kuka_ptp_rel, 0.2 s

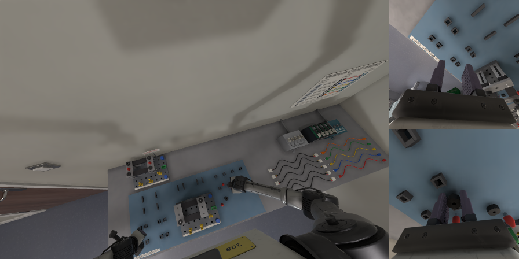R joints -6 40 -58 87 19 -50 -21, 175 -280 34, 0 0 -100, -96 28 0, 25. L joints 15 66 -98 122 10 -56 -54, 99 310 186, 0 0 -100, 63 -78 0, 36. Torso joints 743. Base. Camera 219 -18 1011, 41 -13 -90, -30 -95 0

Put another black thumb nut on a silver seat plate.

R: PTP_REL {A1 -1.02, A2 3.23, A3 0.86, A4 8.81, A5 -0.21, A6 -5.36, A7 2.19}
R: GRIP(0.0)
L: PTP_REL {A1 0.11, A2 0.09, A3 0.04, A4 0.02, A5 0.11, A6 0.03, A7 -0.10}
